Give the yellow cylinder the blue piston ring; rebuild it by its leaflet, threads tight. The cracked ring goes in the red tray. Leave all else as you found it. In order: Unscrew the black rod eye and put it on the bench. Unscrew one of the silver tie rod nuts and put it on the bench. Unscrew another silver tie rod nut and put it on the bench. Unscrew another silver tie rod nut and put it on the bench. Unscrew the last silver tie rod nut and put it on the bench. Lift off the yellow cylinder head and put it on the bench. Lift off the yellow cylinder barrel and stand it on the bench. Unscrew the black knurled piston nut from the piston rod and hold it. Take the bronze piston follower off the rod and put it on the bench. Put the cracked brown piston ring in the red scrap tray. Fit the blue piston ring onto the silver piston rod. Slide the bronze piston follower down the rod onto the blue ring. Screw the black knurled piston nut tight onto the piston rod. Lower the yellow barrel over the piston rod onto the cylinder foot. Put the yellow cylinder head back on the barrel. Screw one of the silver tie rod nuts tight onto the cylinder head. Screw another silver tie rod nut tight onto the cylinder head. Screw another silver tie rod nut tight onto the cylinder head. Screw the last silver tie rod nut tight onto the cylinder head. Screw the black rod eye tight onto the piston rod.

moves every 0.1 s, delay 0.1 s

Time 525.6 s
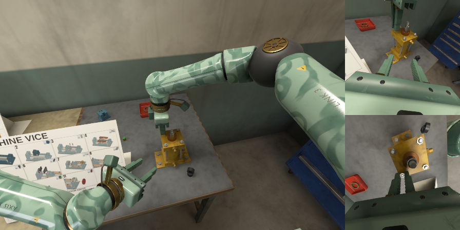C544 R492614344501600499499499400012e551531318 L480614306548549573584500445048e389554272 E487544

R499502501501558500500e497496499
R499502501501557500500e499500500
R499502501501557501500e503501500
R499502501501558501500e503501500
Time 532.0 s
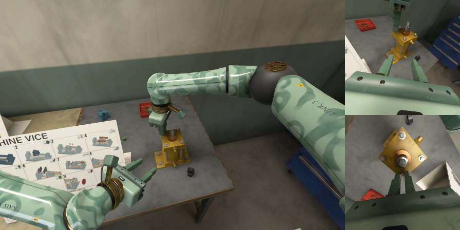C544 R492615344500600499456499410012e556543318 L480614306548549573584500445048e390554272 E487544

R500498500500556500500
R500498500500557500500
R500498500501557500500e495482499
R499498500501556500500
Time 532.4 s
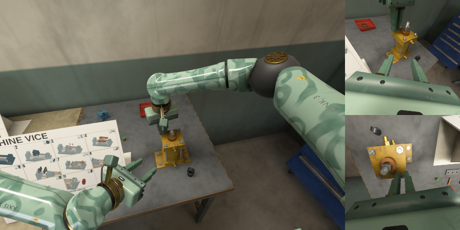C544 R492616344500600499403500476012e554538318 L480614306548549573584500445048e389554272 E487544

R499498500500556500500
R499498500500557500500
R499498500501552500500
R499498500501532500500
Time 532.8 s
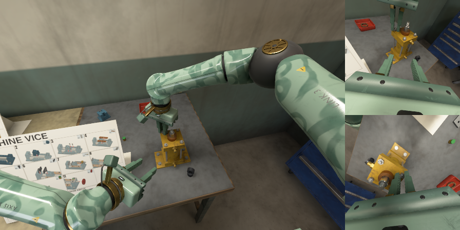C544 R492616344500600500424500565012e551531318 L480614306548549573584500445048e389554272 E487544

R499498501501511500500
hold
hold
R498498501501499501510
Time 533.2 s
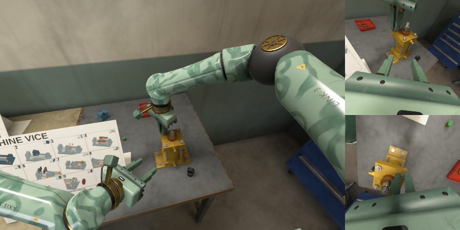C544 R492616344500600500431500573012e550530317 L480614306548549573584500445048e389554272 E487544

R498498501500499501509
R500499500500499500500
hold
R500500499500496500500
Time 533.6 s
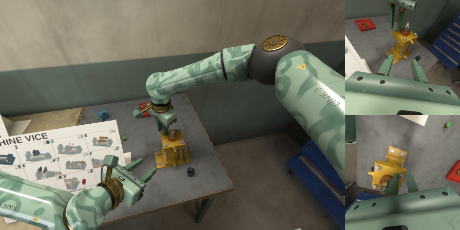C544 R492615344500600500431500572021e551530317 L480614306548549573584500445048e390554272 E487544

R500500499500475500500
R501500499500454500500
R501500499500445500500e506512502
R501500499500443500500
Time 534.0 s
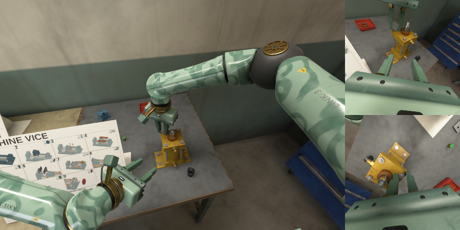C544 R492615344500600500405500533021e552533318 L480614306548549573584500445048e390554272 E487544

R500500499500443500500
R500500500500445500500
R501500500500444499500
R501500499500443499500
